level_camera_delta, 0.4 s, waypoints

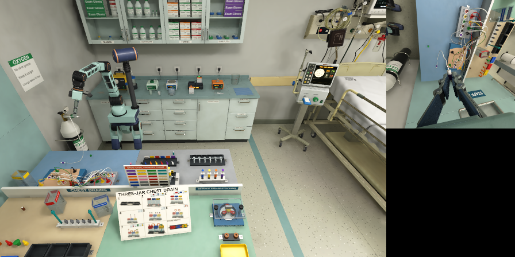R -868 731 1182, -29 90 -33, 42 -19 -89, 9. Base. Camera 2056, 0 59 81, 100 0 0

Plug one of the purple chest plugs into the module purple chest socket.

R610602505517517480491 B500500500
